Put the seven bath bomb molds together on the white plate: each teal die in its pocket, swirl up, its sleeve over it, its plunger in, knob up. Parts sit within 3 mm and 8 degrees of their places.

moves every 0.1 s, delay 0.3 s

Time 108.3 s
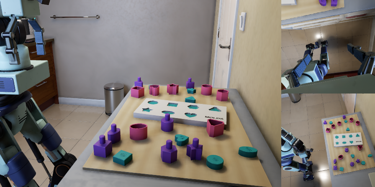C519 R417529426500600500492500400138e368424490

hold
B505500498
B517500492
B533499485
B546498480
B553498477
B554498476
B549498478
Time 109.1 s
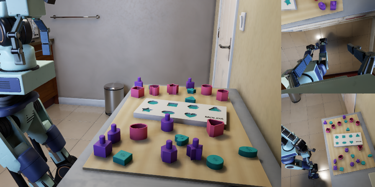C519 R427529423501600500488500401138e380424489

B539498482
B524499489
B508500496
hold
hold
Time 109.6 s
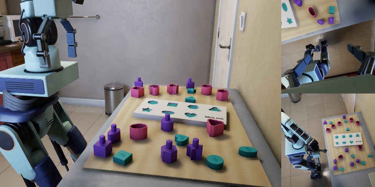C519 R446529414500600500480500402138e403424484

hold
hold
hold
R504503497500500500460
R509508494500501500460
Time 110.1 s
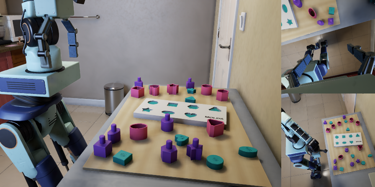C519 R445529415500600500481500402138e403424484

R517515489500503500460
R524520484500505500460
R530525480500506500460
R534528478499508500460
R535530478499509500460
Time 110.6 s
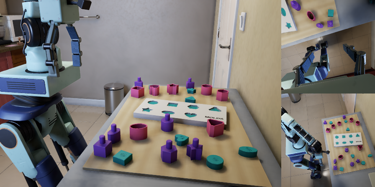C519 R451535410500600500476500403101e410425476

R535530478499509499460
R534529477499508499461
R534529477499508499500
R534529478499508499500
R533531478499509500500
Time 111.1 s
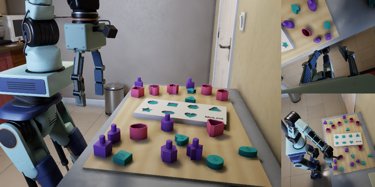C519 R470551398500600500461500408067e430432458

R528530482499507500500
R522529485499505499500
R513523491499503499500
R506517496
R502509499
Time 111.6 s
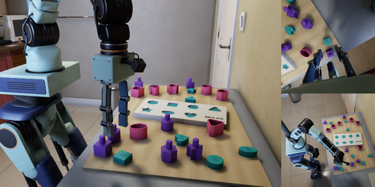C519 R486567387499600500449500414053e446445445

R500505500
hold
R499501500
hold
R500500500
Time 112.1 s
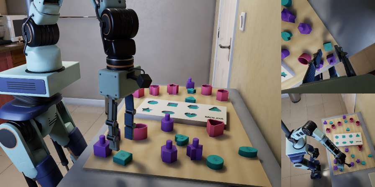C519 R488572386500600500448500414053e448448443

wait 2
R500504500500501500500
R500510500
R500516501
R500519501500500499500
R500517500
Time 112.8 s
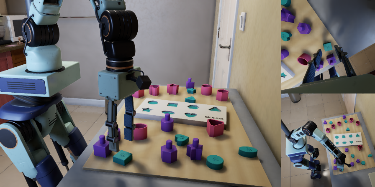C519 R488574386500600500448500415053e449449442

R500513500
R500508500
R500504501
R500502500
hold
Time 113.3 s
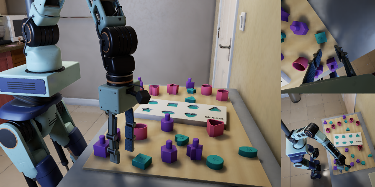C519 R488582387501600500448500415053e451452439

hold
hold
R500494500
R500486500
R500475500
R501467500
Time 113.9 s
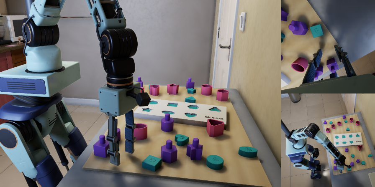C519 R488583387501600500447500415053e451452439

R506461498
R512462496
R521472493500501501500
R528485491
R530500491
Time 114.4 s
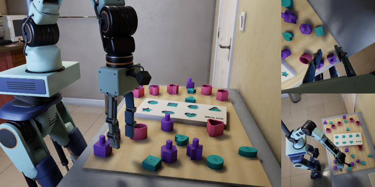C519 R489566386501600499448500415053e447446445

R527510491
R516514495
R507514498
R502509500
R500505500
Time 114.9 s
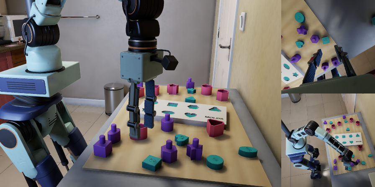C519 R503563382500600500447500415053e454453442

R500503500
hold
hold
hold
R500500499500502500500
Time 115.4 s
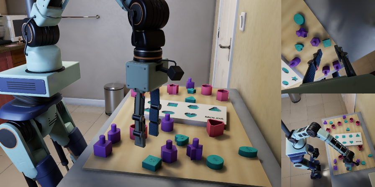C519 R504567382500600500447500415053e455454441

R501500499500505500500
R502500500500510500500
R502500500500514500500
R502500499500517500500
R502500499500519500500
R501500499500519500500
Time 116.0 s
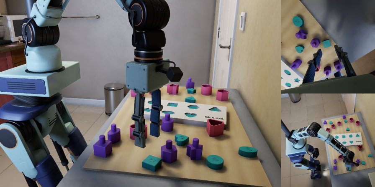C519 R504567381500600500438500422053e456455441

R501500500500519500500
R501500500499519500500
R501500500499519500500
R501501500500519500500
R501501499500519499500
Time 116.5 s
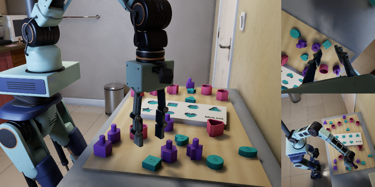C519 R505567381500600500415500448053e459456443

R501500499500519499500
R501499500500519500500
R502500500500519500500
R502501499499519500500
R501501499499519500500
